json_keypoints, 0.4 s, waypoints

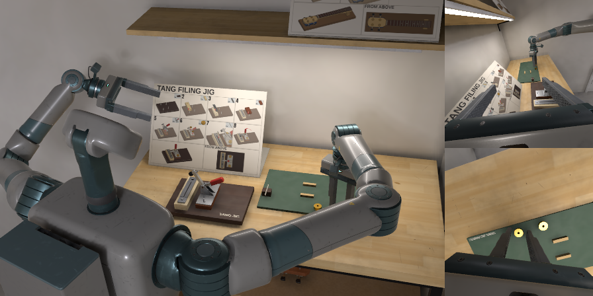R 723 -289 33, 0 0 -100, 14 99 0, 41. L 609 326 304, 42 -84 -34, -90 -42 -8, 128. Base. Camera -518 -696 1114, 69 47 -55, 53 -85 -6
{"right": {"points": [723.2, -289.5, 153.1, 718.2, -319.6, 33.1, 727.0, -258.8, 33.1]}, "left": {"points": [558.5, 426.4, 344.2, 542.7, 294.2, 297.9, 676.2, 357.1, 309.4]}, "base": [0.0, 0.0, 0.000]}

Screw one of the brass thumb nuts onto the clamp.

{"right": {"points": [722.9, -289.4, 143.1, 718.2, -319.6, 23.1, 727.0, -258.8, 23.1]}, "left": {"points": [558.4, 427.1, 344.5, 542.7, 294.9, 298.1, 676.2, 357.8, 309.9]}, "base": [0.3, 0.6, -0.001]}
